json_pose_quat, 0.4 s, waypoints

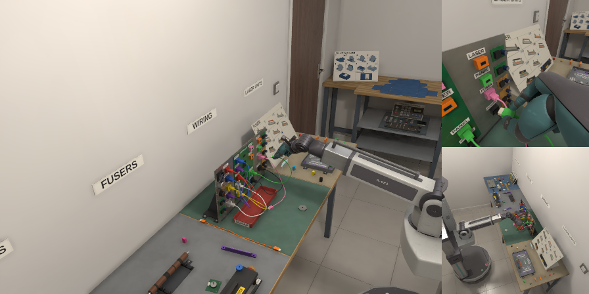R 747 -220 1063, 64 9 -77, 14 -99 0, 0, tips 20 35 122, 18 60 122, 7 33 70, -8 28 64, -17 31 57. Base. Camera 397 1299 1964, 35 -81 -47, -93 -37 -6
{"arm": {"position": [0.747, -0.220, 1.063], "rotation": [0.025, -0.938, -0.064, -0.340], "gripper": 0.000, "thumb": [0.020, 0.035, 0.122], "index": [0.018, 0.060, 0.122], "middle": [0.007, 0.033, 0.070], "ring": [-0.008, 0.028, 0.064], "little": [-0.017, 0.031, 0.057]}, "base": [0.000, 0.000, 0.000]}

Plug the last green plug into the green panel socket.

{"arm": {"position": [0.781, -0.255, 1.073], "rotation": [-0.025, -0.937, 0.068, -0.342], "thumb": [0.020, 0.054, 0.114], "index": [0.019, 0.040, 0.115], "ring": [-0.008, 0.029, 0.064], "little": [-0.016, 0.031, 0.058]}}
